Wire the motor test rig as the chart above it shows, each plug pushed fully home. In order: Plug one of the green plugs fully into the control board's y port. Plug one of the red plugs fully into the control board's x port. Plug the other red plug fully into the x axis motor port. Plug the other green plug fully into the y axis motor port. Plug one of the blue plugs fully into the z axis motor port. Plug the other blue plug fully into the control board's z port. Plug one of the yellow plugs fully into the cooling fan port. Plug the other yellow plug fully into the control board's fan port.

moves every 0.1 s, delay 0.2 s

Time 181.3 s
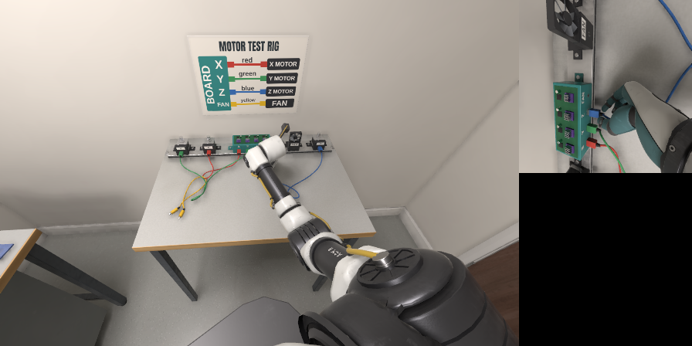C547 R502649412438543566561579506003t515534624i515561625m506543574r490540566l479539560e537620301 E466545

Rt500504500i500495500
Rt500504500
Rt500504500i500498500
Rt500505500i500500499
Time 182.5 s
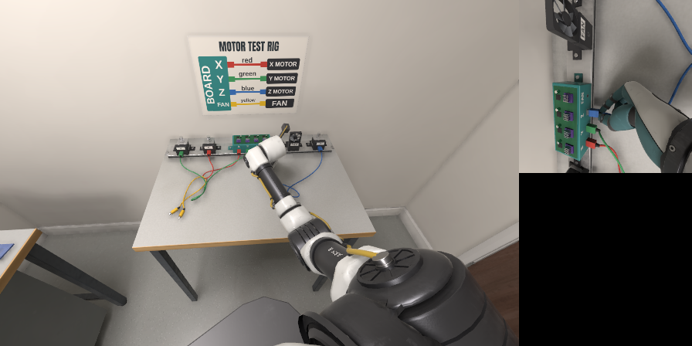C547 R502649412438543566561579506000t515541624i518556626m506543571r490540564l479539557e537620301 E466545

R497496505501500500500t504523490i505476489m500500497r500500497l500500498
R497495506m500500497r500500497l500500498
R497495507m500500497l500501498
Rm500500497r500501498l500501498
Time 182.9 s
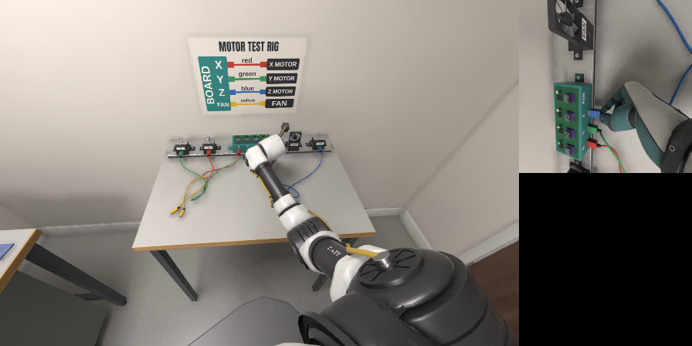C546 R502649413439543566562579505000t513541624i516556626m506544568r490540560l479540554e536619303 E466545

hold
R496495506m500501497r500501499l500501499
hold
Rr499501499l500501499
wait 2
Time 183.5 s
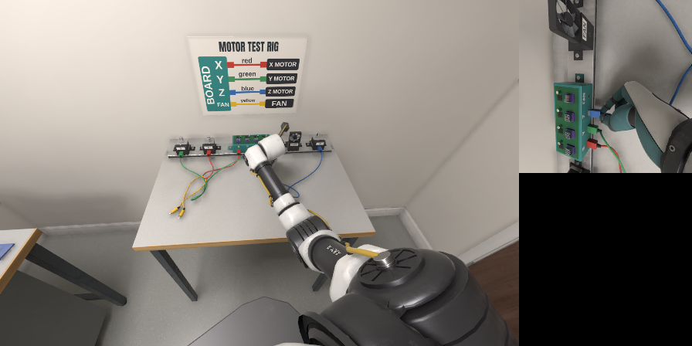C546 R502649413439544566562579505000t512541624i516556626m506545563r490541557l478542551e536619303 E466545

Rr500501499
hold
hold
R495493508
R494491509
hold
R494492508
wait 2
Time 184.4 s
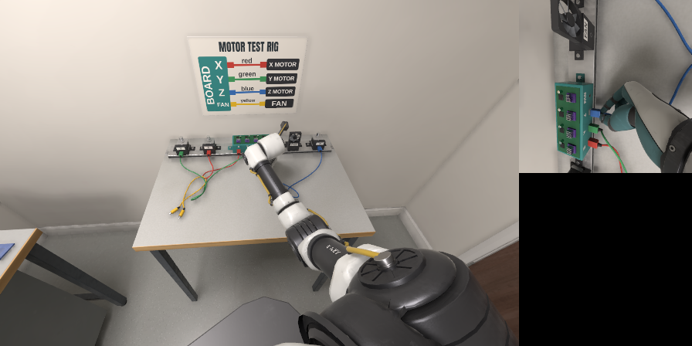C546 R501648414439544566562578505000t512541624i516556626m506545563r490542556l478542551e535619304 E466545

R494493509
R493492510
R492491511
R492491512
R492493511
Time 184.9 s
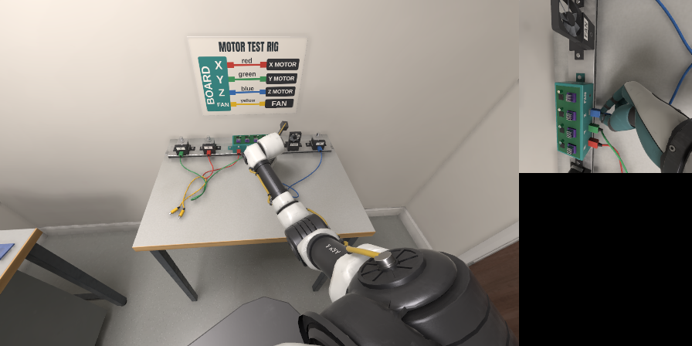C546 R501648414439545566562578504000t512541624i516556626m506545563r490542556l478542551e534618304 E466545

hold
hold
R493493510
R493493511
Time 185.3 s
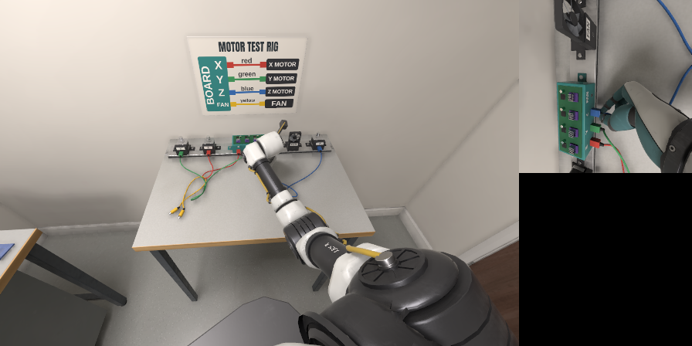C546 R501648415439545566562578504000t513542624i516557626m506545563r490542556l478542551e533618305 E466545

hold
R492493511
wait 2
R496496505
R499498499t505521491i505476490r500501500
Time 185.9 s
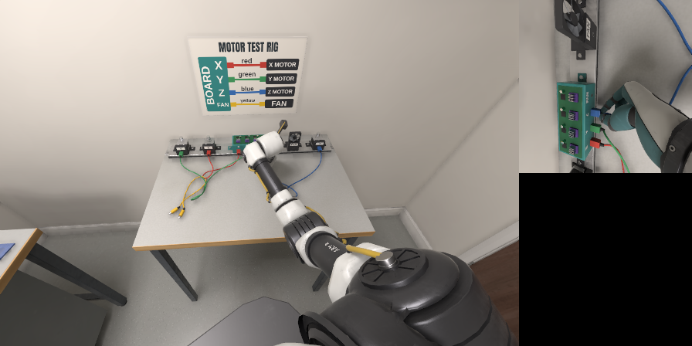C546 R501648415439545566562578504000t513542624i516557626m506545563r490542556l478542551e533617306 E466545

R499499498t504513494i503483493m500500502r500500501l500499501
Rt502498499i500498498m500497505r500499506l500499503
Rt501489500i499509499m500499509l501497506
Rt501488500i499511500r500498508l501498507
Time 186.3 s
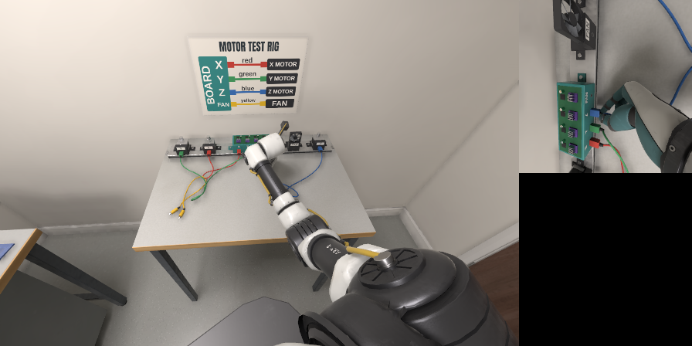C547 R502648413439543566562579505000t514540624i516556626m506545563r490542556l478542551e536619303 E466545

Rt501488501i499511501m500501505r500499505
R500498499t500495501i499508501r500499503
Rt500499500i500502500m500500502r500500501l500500501
R501498498i500499500
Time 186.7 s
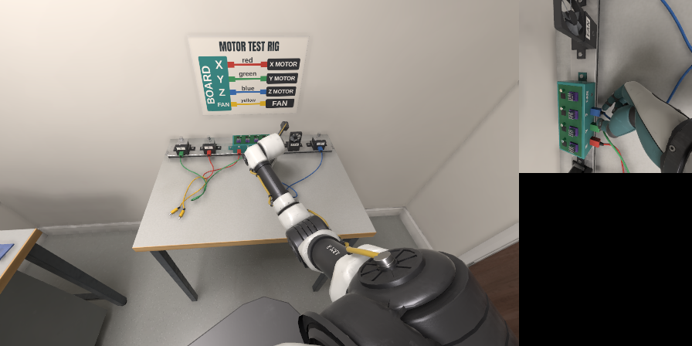C547 R501648413439543566561579506011t515528624i515565625m507544572r490540565l479539558e536619303 E466545

R504495494t500501500i500498500
R507492489500500499500i500498500
R510487483500500496500
R510482479501500492500
